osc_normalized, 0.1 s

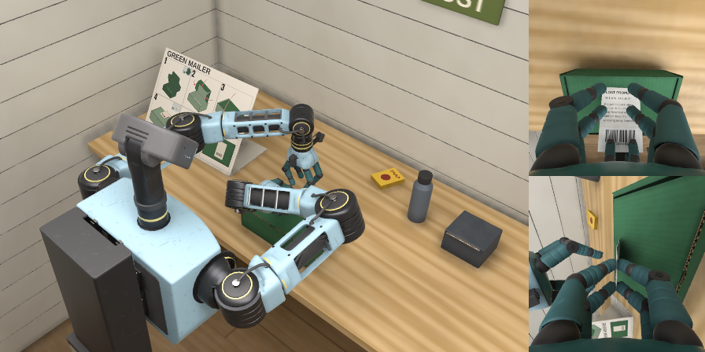R 498 25 152, 81 1 -59, -59 -1 -81, 0, tips 19 -6 130, 19 6 130, -19 5 131, -19 -8 130. L 584 36 152, 8 0 -100, 2 -100 0, 27, tips 19 22 131, 19 -22 131, -19 -22 131, -19 22 131. Base. Camera -445 -794 1290, 55 53 -65, 69 -73 0

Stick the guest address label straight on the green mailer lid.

[-0.017, 0.001, -0.055, -0.002, 0.091, 0.000, 1.00, 0.000, 0.000, 0.000, 0.000, 0.000, 0.000, 0.000, 0.000, 0.000, 0.000, 0.000, 0.000, -0.004, -0.009, -0.061, 0.000, 0.000, 0.000, 0.51, 0.000, 0.000, 0.000, 0.000, 0.000, 0.000, 0.000, 0.000, 0.000, 0.000, 0.000, 0.000, 0.000, 0.000, 0.000]
